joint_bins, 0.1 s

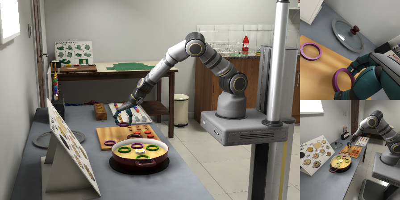R joints -10 42 -34 104 -96 -13 115, 546 -161 889, 0 0 -100, 91 -42 0, 48, tips 13 9 104, 18 70 105, 3 69 105. Torso joints 582. Base. Camera 782 1509 1424, -21 -95 -24, -98 21 0

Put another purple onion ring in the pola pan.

126 128 125 127 124 126 133 103 128 128 128 128 128 128 128 128 128 128 128 128 128
